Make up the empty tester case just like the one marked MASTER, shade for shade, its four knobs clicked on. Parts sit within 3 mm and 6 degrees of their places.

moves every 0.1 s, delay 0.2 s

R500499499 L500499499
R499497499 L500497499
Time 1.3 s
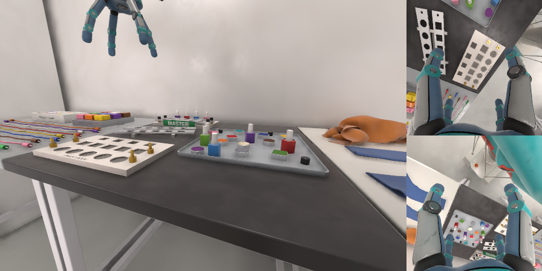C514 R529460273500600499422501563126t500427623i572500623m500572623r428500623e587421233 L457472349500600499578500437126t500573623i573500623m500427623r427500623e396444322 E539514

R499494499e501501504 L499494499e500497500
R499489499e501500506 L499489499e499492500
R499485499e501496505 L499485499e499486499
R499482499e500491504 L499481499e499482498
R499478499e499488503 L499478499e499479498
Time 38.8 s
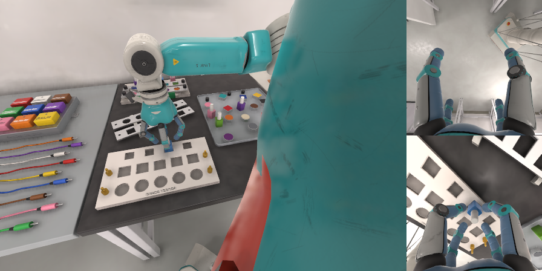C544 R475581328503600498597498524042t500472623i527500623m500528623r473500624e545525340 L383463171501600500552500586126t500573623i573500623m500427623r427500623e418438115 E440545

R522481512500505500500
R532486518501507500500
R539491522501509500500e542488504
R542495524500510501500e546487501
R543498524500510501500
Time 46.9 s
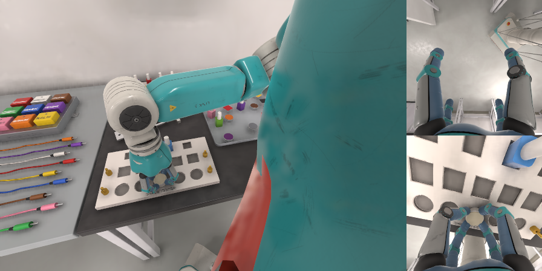C544 R474589301501600500595499470025t500481622i520500622m500520622r481500622e539533331 L383463171501600500552500586126t500573623i573500623m500427623r427500623e418438115 E440545

Rt500511495i484500492m500484492r516500492
Rt500501500i499500500m500499500r501500500
Rt500499500i501500500m500501500r499500500
Rt500498500i502500500m500502500r497500500
Rt500497500i503500500m500503500r497500500
Rt500494500i505500500m500506500r493500500
Rt500493500i506500500m500507500r492500500
Rt500493501i507500501m500507501r492500501
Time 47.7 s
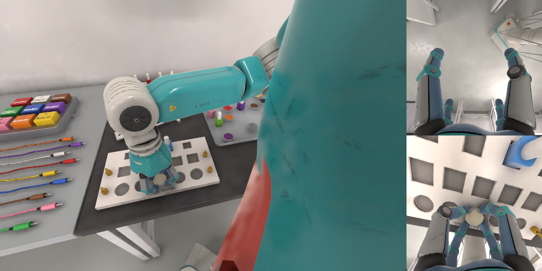C544 R474589301501600500595499470031t500478623i522500623m500522623r479500622e539533331 L383463171501600500552500586126t500573623i573500623m500427623r427500623e418438115 E440545

Rt500494501m500506501r493500501
Ri505500501
hold
Rt500503499i496500499m500496499r504500499
Rt500512496i483500494m500483494r517500494
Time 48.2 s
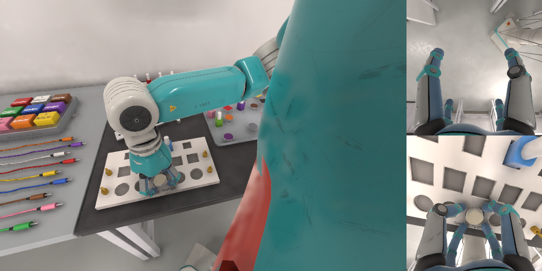C544 R474589301501600500595499470045t500470623i529500623m500529623r471500623e539533331 L383463171501600500552500586126t500573623i573500623m500427623r427500623e418438115 E440545

R501500500t500521492i472500487m500472488r528500488
R500497500t500520491i473500485m500473486r527500486
R500493500t500492503i509500504m500510504r491500504
R501490501t500487505i513500505m500514505r487500505
R502485502t500485505i515500505m500517505r485500505
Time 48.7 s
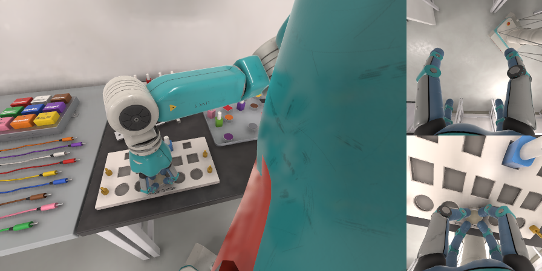C544 R474588301501600500595499470020t500484619i518500619m500517619r482500619e539532331 L383463171501600500552500586126t500573623i573500623m500427623r427500623e418438115 E440545

R509482506t500495502i507500502m500507502r494500502e502487516
R517480512t500501500i500500499m500500499r500500499e511481523
R526483520m500497499
R534487526i498500499r502500499
R539490530
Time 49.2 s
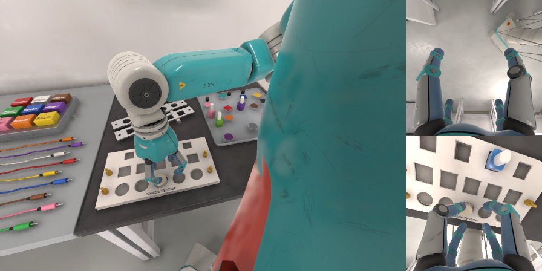C544 R479580305501600500595500470045t500471624i529500624m500529623r471500623e542528337 L383463171501600500552500586126t500573623i573500623m500427623r427500623e418438115 E440545

R541492531
R540494531
R540496531
R540496531
R540496532e541463503
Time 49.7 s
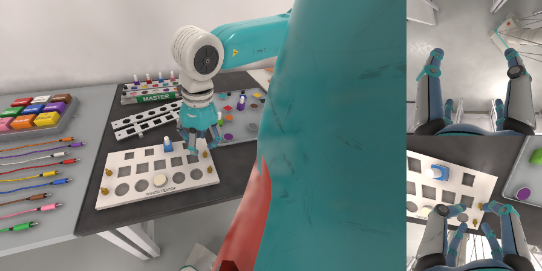C544 R501576321501600500595499470042t500472624i528500623m500528623r472500623e565514347 L383463171501600500552500586126t500573623i573500623m500427623r427500623e418438115 E440545

R540497532
R540498531
R539498531
R539498531
R539499531
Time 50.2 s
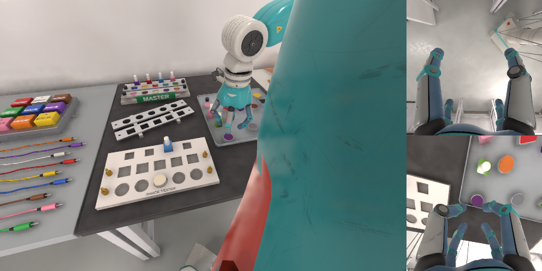C544 R523575338501600500595499469042t500472624i528500623m500528623r472500623e586492349 L383463171501600500552500586126t500573623i573500623m500427623r427500623e418438115 E440545

R540499532
R540499532
R539499531500500501500
R539499531
R540500532
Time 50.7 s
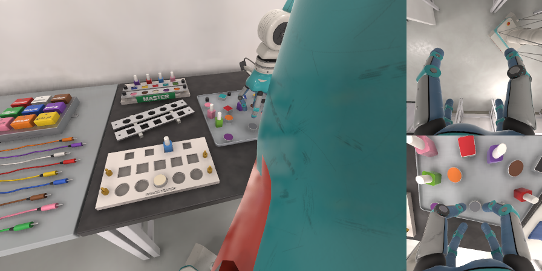C544 R546575355501600500595500469042t500472624i528500623m500528623r472500623e591468349 L383463171501600500552500586126t500573623i573500623m500427623r427500623e418438115 E440545

R536501529
R530502524
R521503517
R512504509
R505503503
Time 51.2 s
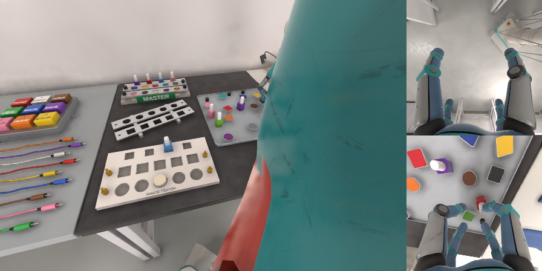C544 R565576370500600501595500469042t500472624i528500623m500528623r472500623e589457349 L383463171501600500552500586126t500573623i573500623m500427623r427500623e418438115 E440545

hold
hold
R500499500
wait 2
R501502501499498500500t500505499i496500500m500496500r504500500
R501505502499496500500t500506499
